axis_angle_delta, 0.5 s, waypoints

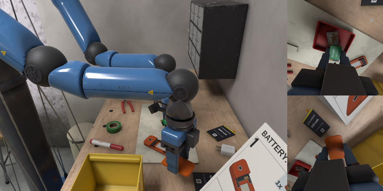R 661 -123 95, 0 0 -100, -30 -95 0, 48. L 574 113 55, 6 1 -100, 53 -85 2, 33. Base. Camera 730 -511 507, -33 82 -47, 94 35 -5

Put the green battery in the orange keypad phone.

right position: 0.0 0.0 0.0; gripper: 3.8
left position: 0.7 -9.6 -0.2; rotation: 0.03 -0.03 -1.00 42.2; gripper: 0.0
base: 0.0 0.0 0.0
